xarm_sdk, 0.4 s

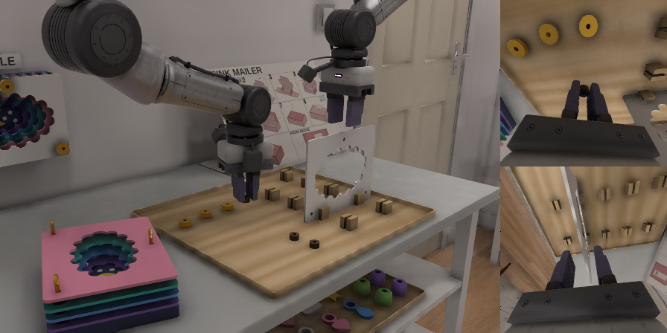R -97 -228 202, 0 0 -100, 98 -21 0, 34. L 22 -54 70, 0 0 -100, -53 -84 0, 16. Base. Camera -508 675 400, 55 -78 -29, -81 -58 0
right.set_servo_cartesian([-96.5, -228.3, 202.2, 180.0, -0.2, 77.7])
right.set_gripper_position(305)
left.set_servo_cartesian([22.5, -53.7, 69.5, 179.8, -0.2, -32.3])
left.set_gripper_position(143)
base.move(0.0, 0.0, 0.0)

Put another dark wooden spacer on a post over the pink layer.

right.set_servo_cartesian([-96.9, -228.2, 202.1, 180.0, -0.1, 77.7])
left.set_servo_cartesian([19.2, 25.8, 125.4, 179.9, -0.1, -32.3])
left.set_gripper_position(4)
base.move(0.0, -0.1, 0.0)
